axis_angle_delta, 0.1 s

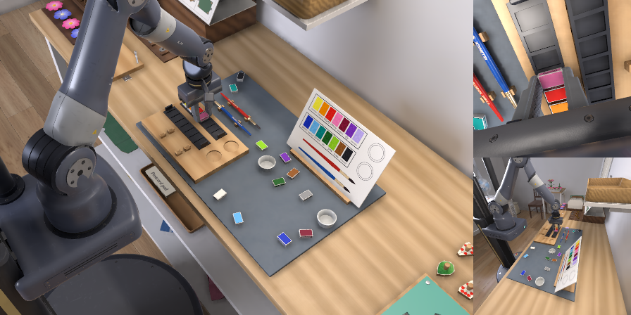R 476 131 43, 1 0 -100, -100 -2 -1, 29. Base. Camera -35 -754 1056, 37 53 -76, 81 -59 -1

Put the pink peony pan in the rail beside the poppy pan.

position: 0.0 0.0 -0.3; rotation: 0.40 0.57 0.72 0.2; gripper: 2.3
base: 0.0 0.0 0.0
